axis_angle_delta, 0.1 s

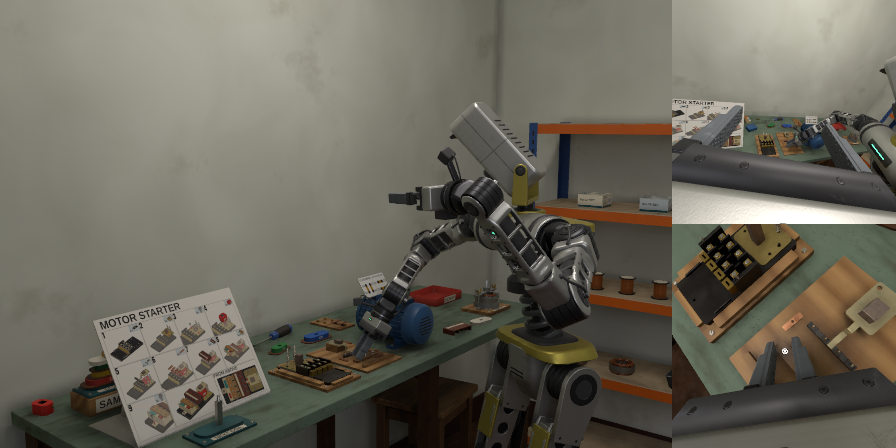R 387 -316 30, 55 0 -83, -1 -100 0, 22. L 464 237 558, 16 -99 -7, -99 -16 3, 110. Base. Camera 1120 1603 717, -32 -94 -14, -94 33 0

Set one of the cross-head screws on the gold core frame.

right position: 0.0 0.0 0.0; rotation: -0.71 -0.70 0.00 0.5; gripper: 1.8
base: 0.0 0.0 0.0
